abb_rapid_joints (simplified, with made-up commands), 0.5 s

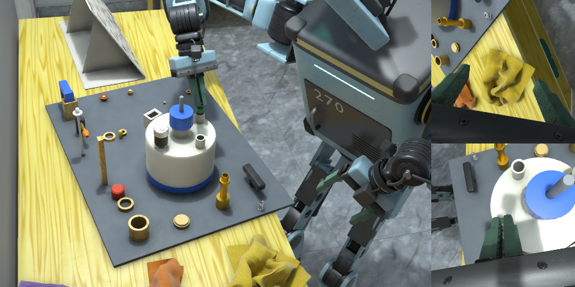R joints 129 92 -96 138 -70 69 -28, 334 -284 1029, 15 48 -86, 96 -29 0, 5. L joints 110 70 -77 143 97 -65 91, 343 166 1032, 16 -50 -85, -25 81 -52, 90. Torso joints 435. Base. Camera 1127 541 1911, -54 -52 -67, -73 68 6
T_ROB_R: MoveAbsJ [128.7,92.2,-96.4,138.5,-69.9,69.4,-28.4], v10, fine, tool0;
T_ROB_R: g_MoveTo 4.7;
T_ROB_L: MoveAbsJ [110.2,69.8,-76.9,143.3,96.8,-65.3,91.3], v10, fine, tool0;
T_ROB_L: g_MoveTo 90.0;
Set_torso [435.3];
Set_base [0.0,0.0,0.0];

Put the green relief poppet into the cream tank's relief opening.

T_ROB_R: MoveAbsJ [127.1,92.4,-97.4,138.7,-71.6,67.7,-29.0], v30, fine, tool0;
T_ROB_R: g_MoveTo 0.0;
Set_base [-0.1,-0.1,0.0];
